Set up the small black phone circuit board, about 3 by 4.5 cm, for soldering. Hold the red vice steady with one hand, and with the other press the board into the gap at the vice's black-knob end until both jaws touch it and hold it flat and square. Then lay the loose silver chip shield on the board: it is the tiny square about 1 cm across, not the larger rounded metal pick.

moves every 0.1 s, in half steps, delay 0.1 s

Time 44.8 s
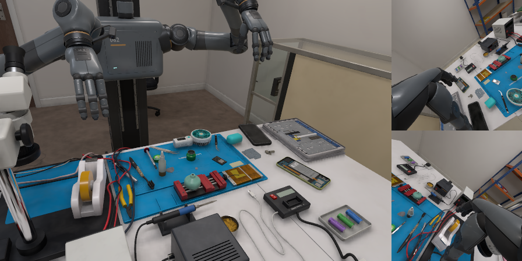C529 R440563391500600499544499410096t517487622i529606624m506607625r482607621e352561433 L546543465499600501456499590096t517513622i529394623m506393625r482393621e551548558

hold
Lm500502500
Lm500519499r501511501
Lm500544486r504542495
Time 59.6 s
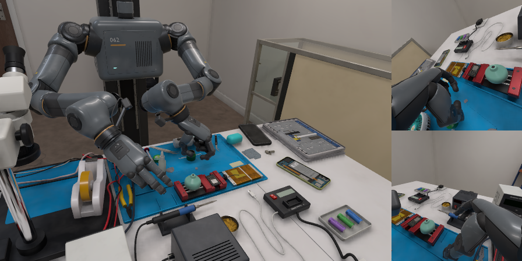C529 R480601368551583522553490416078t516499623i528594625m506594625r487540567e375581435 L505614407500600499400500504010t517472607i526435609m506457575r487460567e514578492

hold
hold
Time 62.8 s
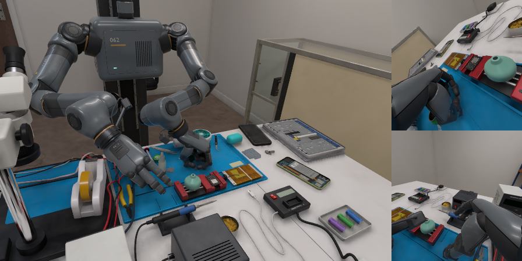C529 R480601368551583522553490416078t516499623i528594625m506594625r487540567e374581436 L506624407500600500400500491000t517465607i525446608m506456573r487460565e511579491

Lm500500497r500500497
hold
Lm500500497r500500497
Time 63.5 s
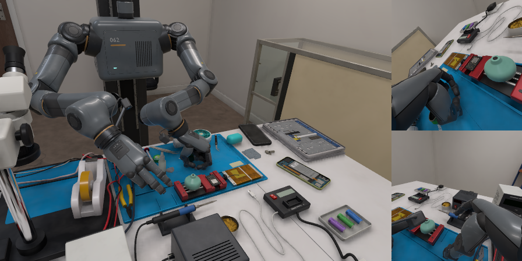C529 R480601368551583522553490416078t516499623i528594625m506594625r487540567e374581436 L506624407500600500400500491000t517465608i525446609m506456568r487459560e511579491

L501476502500502500500m500499498r500499499
L501472502500510500500
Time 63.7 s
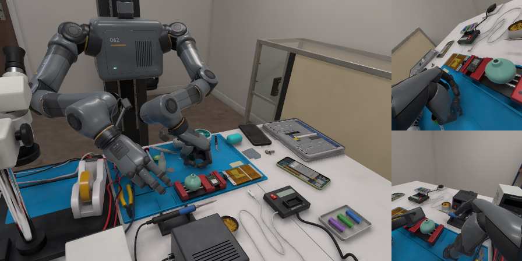C529 R480601368551583522553490416078t516499623i528594625m506594625r487540567e374581436 L506622407500600500400500491000t517465608i525447609m506456567r487459559e511578491

L502466499500520500500e525484506
L505462491500530500500e531476506
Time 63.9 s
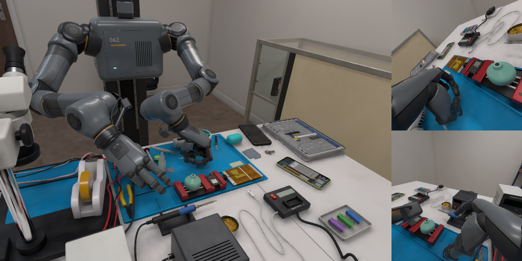C529 R480601368551583522553490416078t516499623i528594625m506594625r487540567e374581436 L506619407500600500400500494000t517465608i525447609m506455566r487458558e512577491

L512460483500536500500
L520470471500538500500
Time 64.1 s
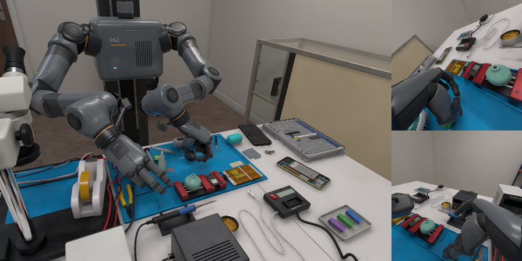C529 R480601368551583522553490416078t516499623i528594625m506594625r487540567e374581436 L506615406500600500400500505000t517465608i525447609m506455565r487458558e516575492

L526480459500538500500
L529492456500538500500
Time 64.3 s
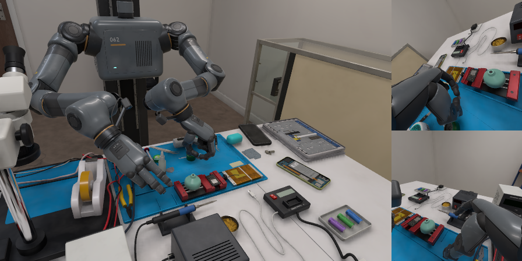C529 R480601368551583522553490416078t516499623i528594625m506594625r487540567e374581436 L508611403500600500402500519000t517465608i525447609m506455565r487458558e518572492

L529496459500538500500
L524500463500540500500
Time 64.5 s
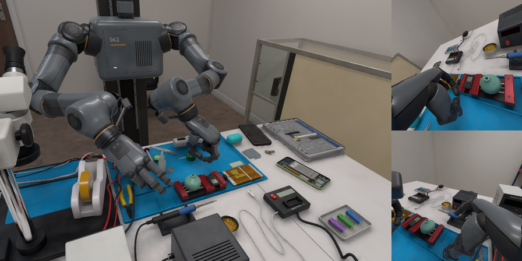C529 R480601368551583522553490416078t516499623i528594625m506594625r487540567e374581436 L511610399500600500405500533000t517465608i525447609m506455565r487458558e520570492

L522504467497538500500
L520508471497538500500
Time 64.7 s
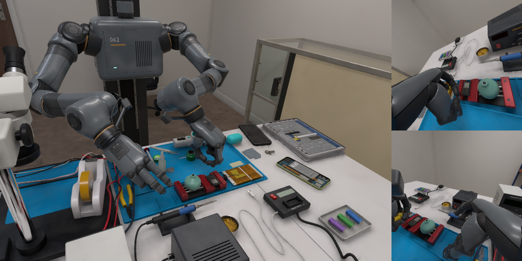C529 R480601368551583522553490416078t516499623i528594625m506594625r487540567e374581436 L514610395500600501411500546000t517465608i525447609m506455565r487458558e521569492

L517512476498538501500
L510514484500538500500e521494517
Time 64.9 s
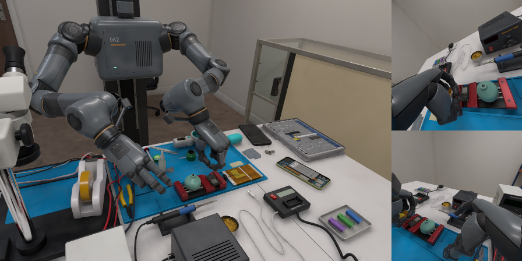C529 R480601368551583522553490416078t516499623i528594625m506594625r487540567e374581436 L516611391500600500419500558000t517465608i525447609m506455565r487458558e523568493

L504518492500538500500
L502514499498532501500
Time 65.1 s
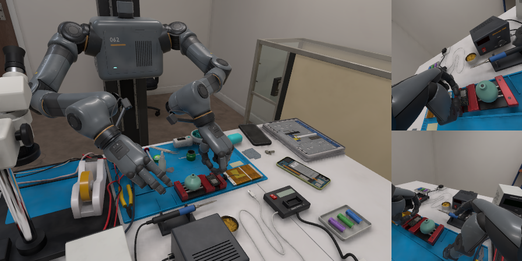C529 R480601368551583522553490416078t516499623i528594625m506594625r487540567e374581436 L517612389500600500428500569000t517465608i525447609m506455565r487458558e525567495

L501512502498522501500
L501506502500512500500
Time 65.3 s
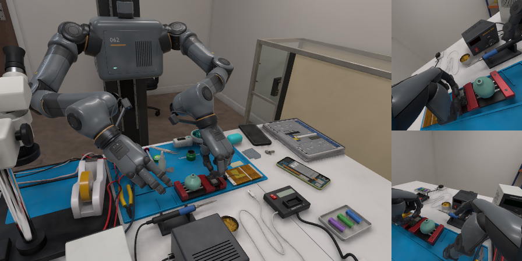C529 R480601368551583522553490416078t516499623i528594625m506594625r487540567e374581436 L517614389500600500437500578000t517465608i525447609m506455565r487458558e527568497

hold
hold
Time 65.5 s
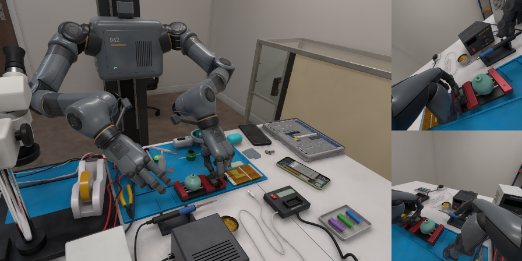C529 R480601368551583522553490416078t516499623i528594625m506594625r487540567e374581436 L518615389500600500441500581000t517465608i525447609m506455565r487458558e528568498

L499506498
L499512498
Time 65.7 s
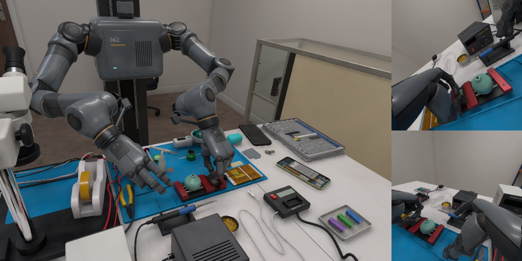C529 R480601368551583522553490416078t516499623i528594625m506594625r487540567e374581436 L518615389500600500442500581000t517465608i525447609m506455565r487458558e528568498

L500514500
L500510500
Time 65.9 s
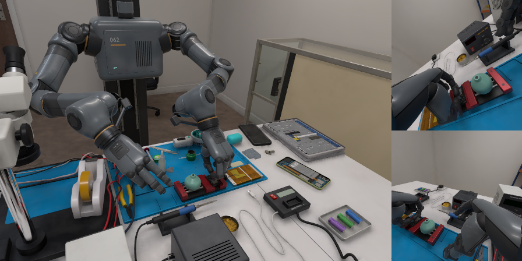C529 R480601368551583522553490416078t516499623i528594625m506594625r487540567e374581436 L517616389500600500442500581000t517465608i525447609m506455565r487458558e527568498

L500506500
L500504500
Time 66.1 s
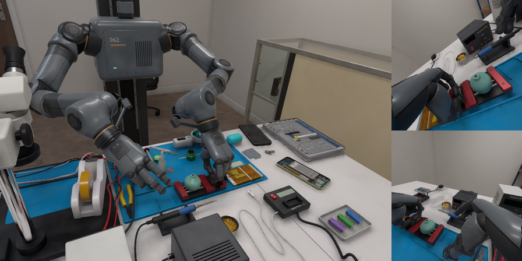C529 R480601368551583522553490416078t516499623i528594625m506594625r487540567e374581436 L518617389500600500442500581000t517465608i525447609m506455565r487458558e527569498

hold
hold
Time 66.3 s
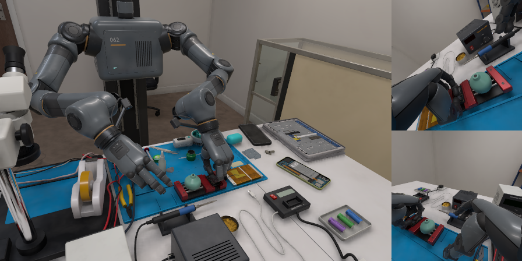C529 R480601368551583522553490416078t516499623i528594625m506594625r487540567e374581436 L518618389500600500441500581000t517465608i525447609m506455565r487458558e527569498

hold
Lt501498499i500502500
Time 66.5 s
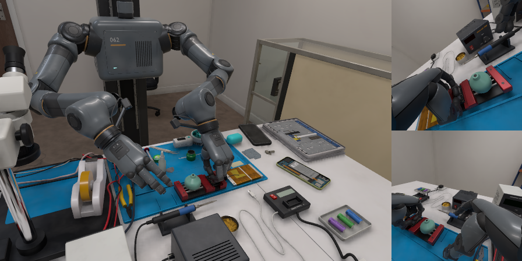C529 R480601368551583522553490416078t516499623i528594625m506594625r487540567e374581436 L518618389500600500441500581000t517465608i525447609m506455565r487458558e527569498

Lt500501500i500501500
L498498501i500499500
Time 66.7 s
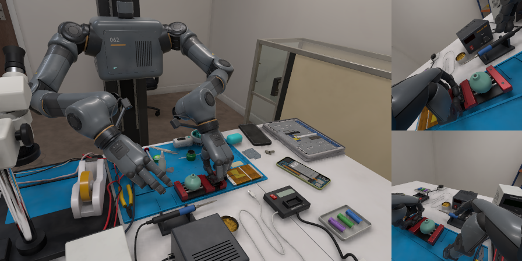C529 R480601368551583522553490416078t516499623i528594625m506594625r487540567e374581436 L518618389500600500441500581000t517465608i524447609m506455565r487458558e527569498

Lt500502500i500498499
Lt500503500i500496500m500500501
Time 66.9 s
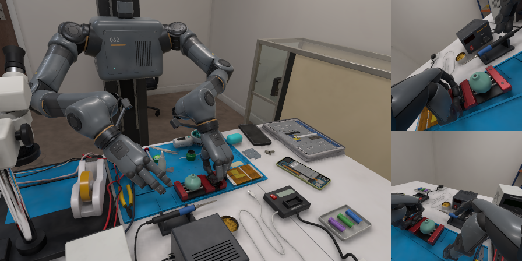C529 R480601368551583522553490416078t516499623i528594625m506594625r487540567e374581436 L517618389500600500441500581000t517465608i525446609m506455565r487458558e527569498

Lt500504500i501493500m500501505r500501504
Lt500502500m500500506r500502506
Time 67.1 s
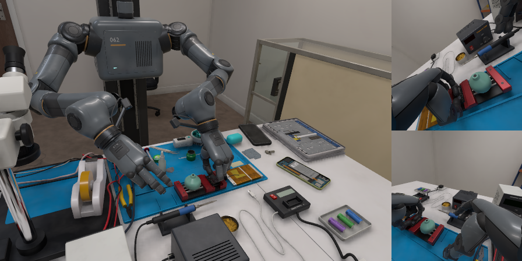C529 R480601368551583522553490416078t516499623i528594625m506594625r487540567e374581436 L517618389500600500441500581001t517467608i525444609m506455566r487458558e527569498

Lt500501500m500500506r500502506
Lm500500505r500501505
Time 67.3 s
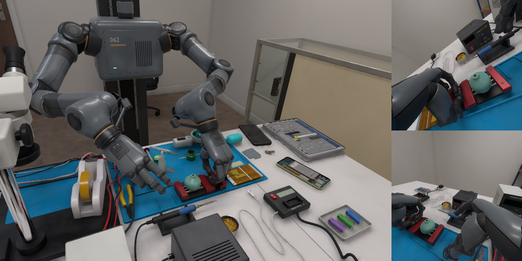C529 R480601368551583522553490416078t516499623i528594625m506594625r487540567e374581436 L517618389500600500441500581004t517469608i525440609m506456570r487460563e527569498

Li500499500r500500503
Lt500503500i500497500
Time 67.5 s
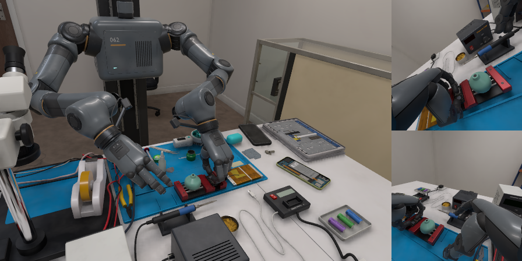C529 R480601368551583522553490416078t516499623i528594625m506594625r487540567e374581436 L517618389500600500441500581005t517469608i525439609m506456573r487460565e527569498

L500498500m500500501
L500496500
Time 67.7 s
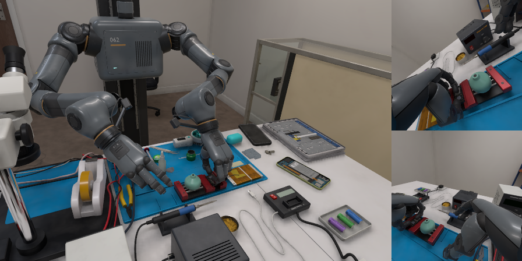C529 R480601368551583522553490416078t516499623i528594625m506594625r487540567e374581436 L517618389500600500441500581007t517470608i525437609m506456574r487460566e527569498

L500494500
L500486500
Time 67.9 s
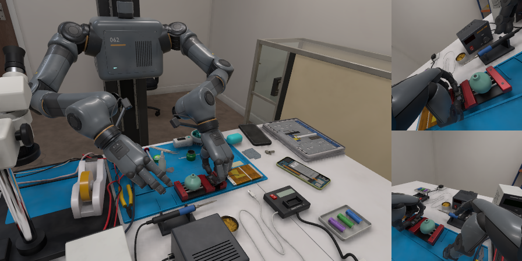C529 R480601368551583522553490416078t516499623i528594625m506594625r487540567e374581436 L517617389500600500441500581009t517471608i525436609m506456575r487460566e527569498

L501474502
L502458506
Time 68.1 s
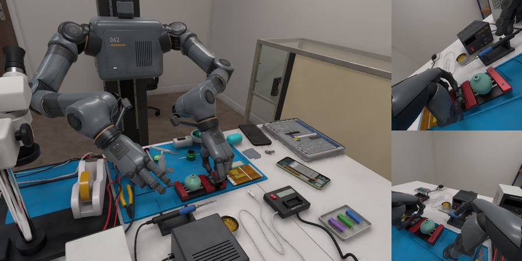C529 R480601368551583522553490416078t516499623i528594625m506594625r487540567e374581436 L517616389500600500441500581009t517472608i525436609m506456575r487460566e527569498

L506442513
L513434523
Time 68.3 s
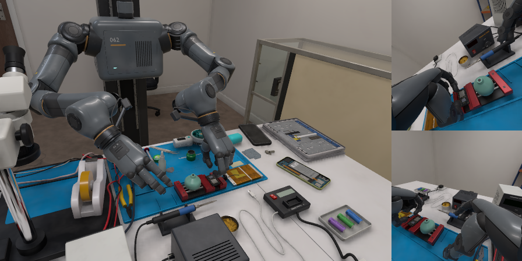C529 R480601368551583523553490416078t516499623i528594625m506594625r487540567e374581436 L518611390500600500441500581009t517472608i525436609m506456575r487460566e528567498

L517434535500502500500e534474527
L520444538e534476529
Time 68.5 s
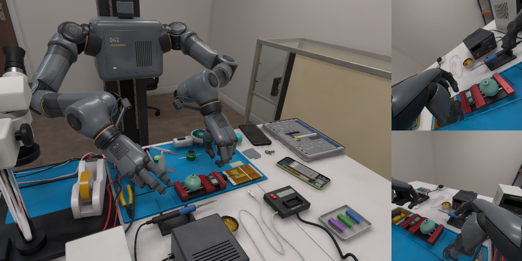C529 R480601368551583523553490416078t516499623i528594625m506594625r487540567e374581436 L519603392500600500442500581009t517472608i525436609m506456575r487460566e531565499

L519454533e527480524
L513466526
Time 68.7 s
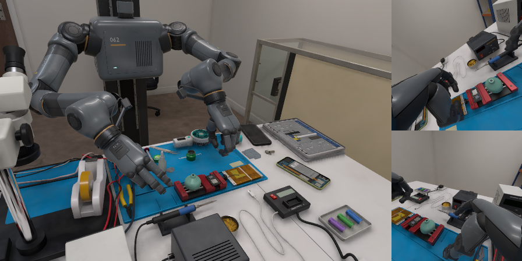C529 R480601368551583522553490416078t516499623i528594625m506594625r487540567e374581436 L522598397500600500442500581009t517472608i525436609m506456575r487460566e534563503

L509474518
L504484512
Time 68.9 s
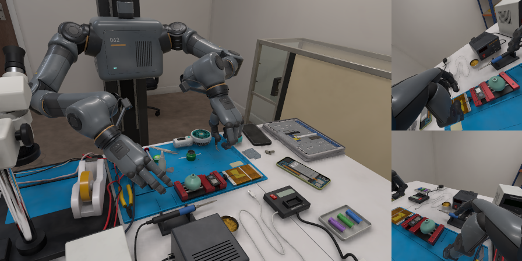C529 R480601368551583523553490416078t516499623i528594625m506594625r487540567e374582436 L523594399500600500442500581009t517472608i525436609m506456575r487460566e537561505

L502494506
hold
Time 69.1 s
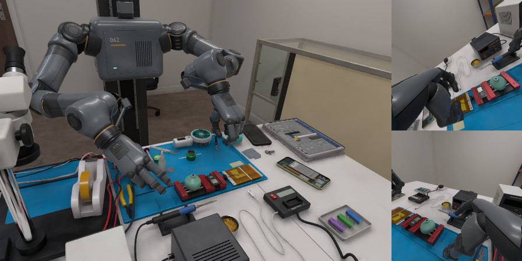C529 R480601368551583522553490416078t516499623i528594625m506594625r487540567e374581436 L523593400500600500442500581009t517472608i525436609m506456575r487460566e538560506

hold
hold
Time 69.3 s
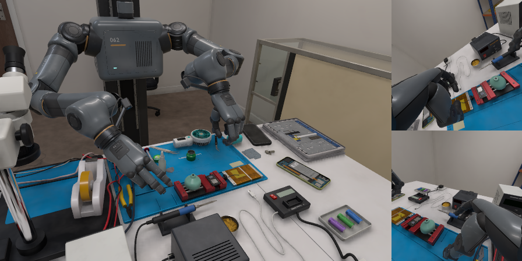C529 R480601368551583522553490416078t516499623i528594625m506594625r487540567e374581436 L523593400500600500442500581009t517472608i525436609m506456575r487460566e538560506

hold
hold
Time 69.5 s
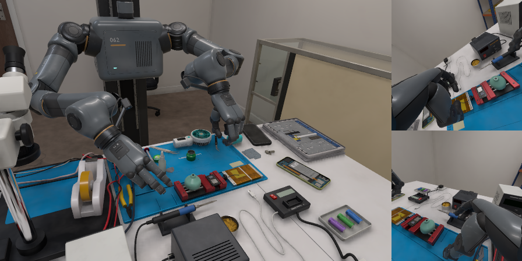C529 R480601368551583522553490416078t516499623i528594625m506594625r487540567e374581436 L523593400500600500442500582009t517472608i525436609m506456575r487460566e538560506

hold
hold
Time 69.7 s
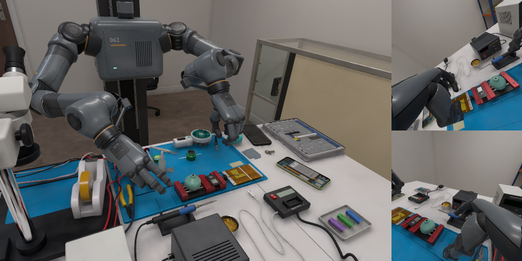C529 R480601368551583522553490416078t516499623i528594625m506594625r487540567e374581436 L523593400500600500442500582009t517472608i525436609m506456575r487460566e538560506

hold
hold
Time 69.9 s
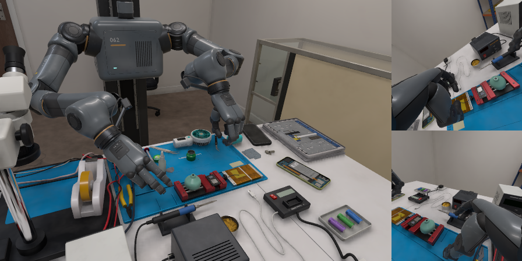C529 R480601368551583522553490416078t516499623i528594625m506594625r487540567e374581436 L523593400500600500442500582009t517472608i525436609m506456575r487460566e538560506

done
